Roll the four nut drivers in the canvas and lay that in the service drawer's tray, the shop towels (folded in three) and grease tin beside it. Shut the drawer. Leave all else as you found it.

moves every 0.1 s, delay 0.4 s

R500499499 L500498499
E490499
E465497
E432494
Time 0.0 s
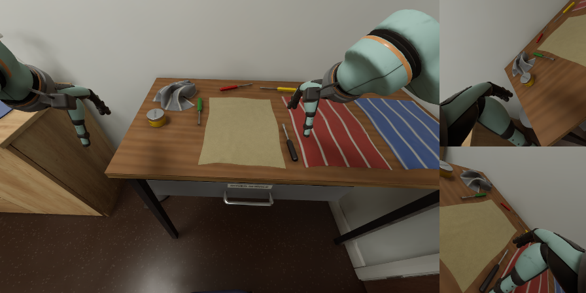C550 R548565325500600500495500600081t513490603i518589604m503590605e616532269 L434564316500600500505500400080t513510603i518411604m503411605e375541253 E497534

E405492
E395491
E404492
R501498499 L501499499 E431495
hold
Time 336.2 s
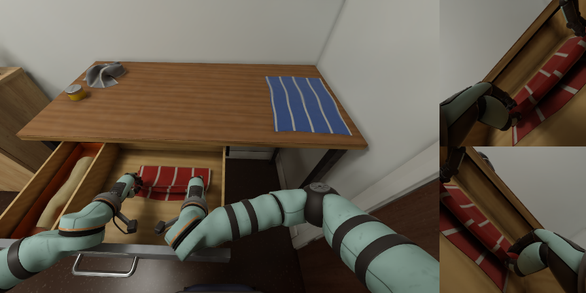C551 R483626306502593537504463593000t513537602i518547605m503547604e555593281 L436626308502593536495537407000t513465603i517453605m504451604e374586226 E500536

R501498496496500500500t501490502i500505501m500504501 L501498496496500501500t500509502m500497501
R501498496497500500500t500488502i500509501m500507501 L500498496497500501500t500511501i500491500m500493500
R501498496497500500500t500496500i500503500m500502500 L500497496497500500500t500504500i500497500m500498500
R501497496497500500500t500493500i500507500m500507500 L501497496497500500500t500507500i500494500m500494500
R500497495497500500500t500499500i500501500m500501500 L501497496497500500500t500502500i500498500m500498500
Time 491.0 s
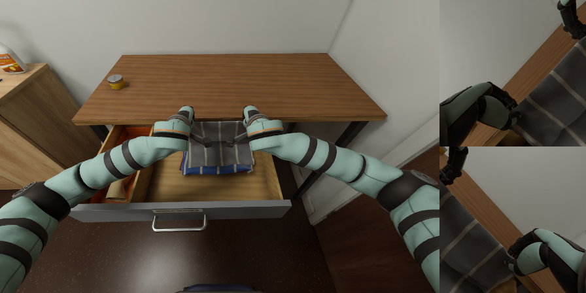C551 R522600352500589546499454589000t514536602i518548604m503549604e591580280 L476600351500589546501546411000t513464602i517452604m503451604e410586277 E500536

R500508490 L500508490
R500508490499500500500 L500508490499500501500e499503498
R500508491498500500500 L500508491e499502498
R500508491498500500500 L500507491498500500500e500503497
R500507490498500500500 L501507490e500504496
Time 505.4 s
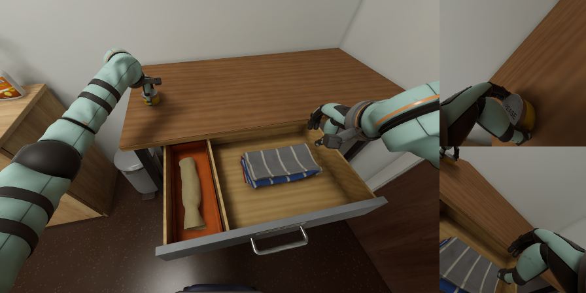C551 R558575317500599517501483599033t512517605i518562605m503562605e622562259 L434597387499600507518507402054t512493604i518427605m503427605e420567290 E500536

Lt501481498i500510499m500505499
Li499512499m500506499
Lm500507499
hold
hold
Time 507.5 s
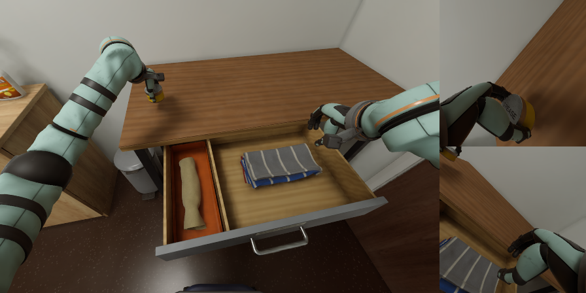C551 R558575317500599517501483599033t512517605i518562605m503562605e622562259 L449585373499599512505512401051t513491605i518428605m503428605e413573286 E500536

L535499468500505499500
L538499467500506500500
L540500466500506500500
L540501465500505500500
L540501465500504500500t499483498
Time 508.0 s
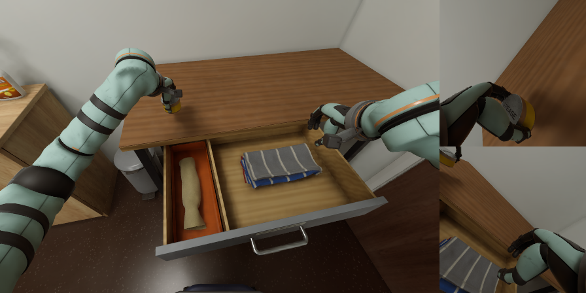C551 R558575317500599517501483599033t512517605i518562605m503562605e622562259 L465585358501599514496514401051t513491605i518428605m503428605e415579284 E500536

L540501466500504499500
L538501468500504499500
L535502470500504500500
L530503473500503500500
L526503476500502500500
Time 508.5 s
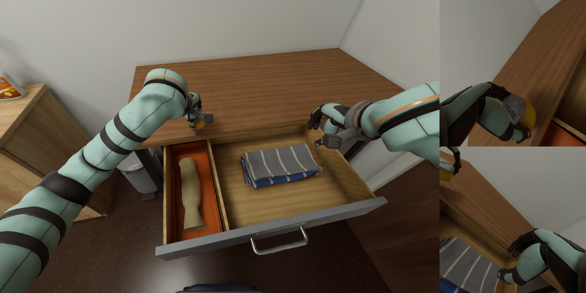C551 R557575317500599517501483599033t512517605i518562605m503562605e622562259 L486586340502599515487515402051t512491605i518428605m503427605e425584285 E500536

L520503481500502500500
L514504486t502483498
L510509490499501500500
L506514493
L504522495498500500500
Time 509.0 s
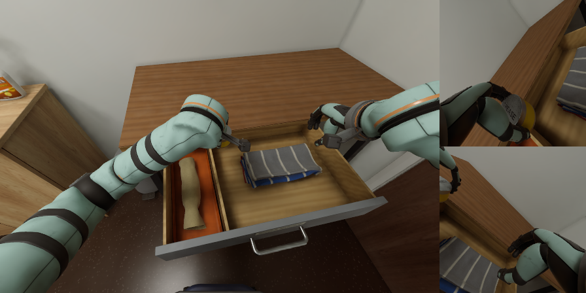C551 R557575317500599517501483599033t512517605i518562605m503562605e621562259 L504588326503599516481516403051t511491605i518428605m503427605e436587284 E500536

L504527496497500500500
L503528496497500500500
L501527497498500500500e493506495
L499525498498500500500
L499523499
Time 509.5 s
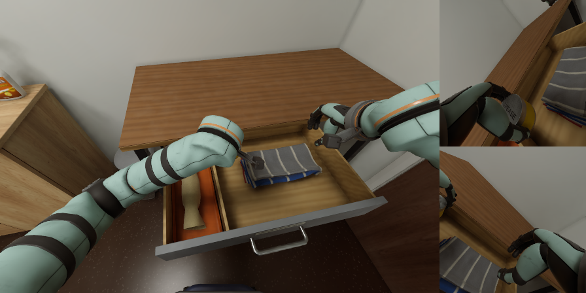C551 R557575317500599517501483599033t512517605i518562605m503562605e621562259 L509599322502599512480513403051t512491605i518428605m503428605e437592281 E500536

L499523499498500500500
L499523499
L499521499499501500500
L499518499499500500500
L499513499
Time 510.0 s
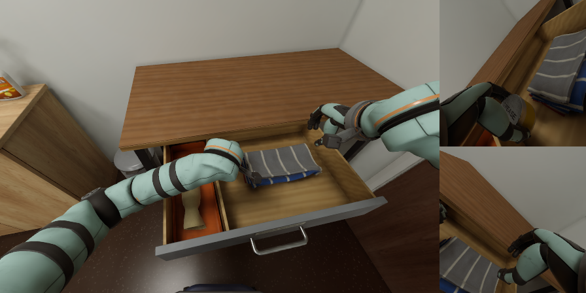C551 R557575317500599517501483599033t512517605i518562605m503562605e622562259 L509613321502600509480509402051t512491605i518428605m503428605e434596278 E500536

L499507499
L499503499
hold
hold
hold
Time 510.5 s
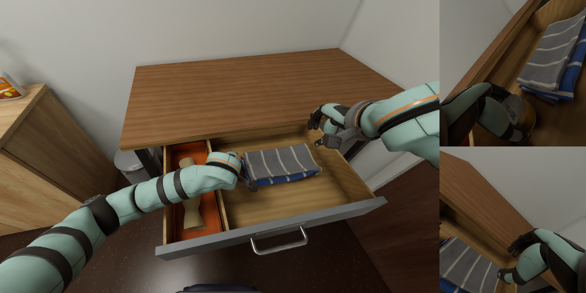C551 R557575317500599517501483599033t512517605i518562605m503562605e621562259 L509624321502600507480507402051t512491605i518428605m503428605e433598276 E500536

hold
hold
L499498500
hold
hold
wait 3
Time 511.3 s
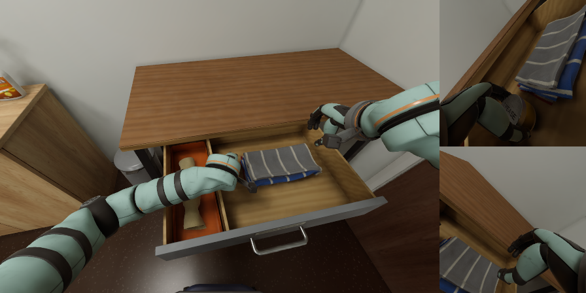C551 R557575317500599517501483599033t512517605i518562605m503562605e621562259 L509624321502600507480507402051t512491605i518428605m503428605e433599276 E500536

L499499499
L499501499
L499501499
L499501499
L499502499
L499502499e499497502
L499501499
L500501499
L500501499
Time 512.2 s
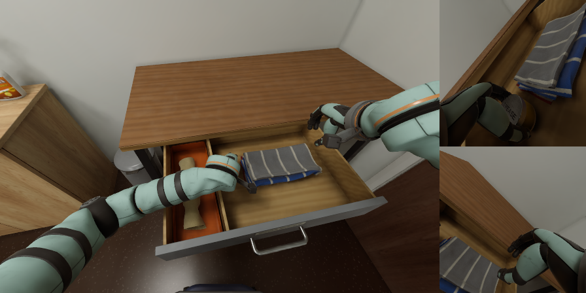C551 R557575317500599517501483599033t512517605i518562605m503562605e621562259 L509626321502600507480507402051t512491605i518428605m503428605e433599276 E500536

L499497499
hold
hold
hold
hold
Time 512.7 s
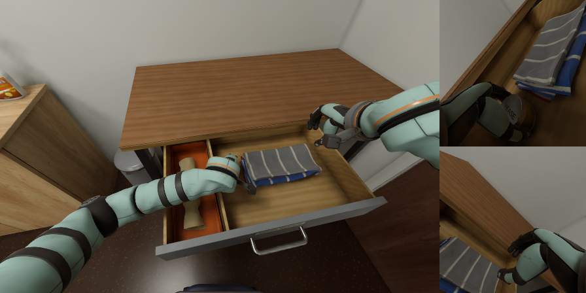C551 R557575318500599517501483599033t512517605i518562605m503562605e622562259 L509627322502600507480507402051t512491605i517428605m503427605e432599276 E500536

hold
L499499499t501491499i500506500m500503500
Lt499500500i500501500m500501500
Lt500501500i500499500m500499500
Lt500501500i500498500m500498500
Lt500501500i500498500m500497500
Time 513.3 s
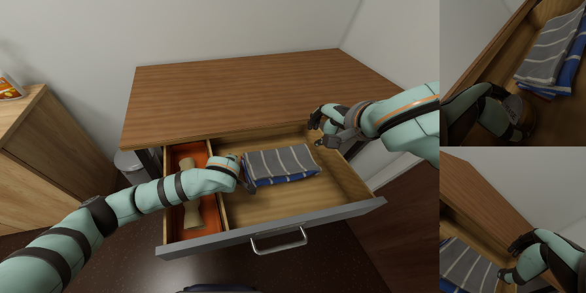C551 R557575317500599517501483599033t512517605i518562605m503562605e621562259 L509627322502600507480507402051t512492605i518428605m503427605e432599276 E500536

Lt500502500i500497500m500497500
Lt500510500i500492500m500492500
Lt501509500i500493500m500494500
hold
Li500499500
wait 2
